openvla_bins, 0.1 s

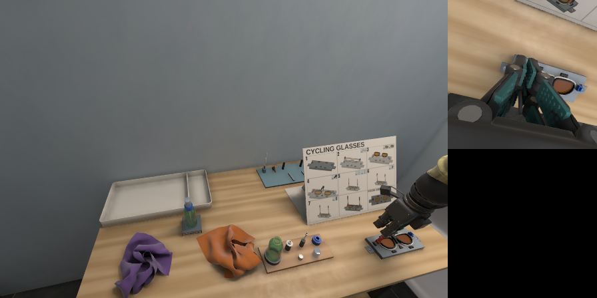R 534 261 633, -2 73 69, 98 -13 18, 3. Base. Camera 678, 0 -81 -59

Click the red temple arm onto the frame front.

128 128 128 128 128 128 38 128 128 128
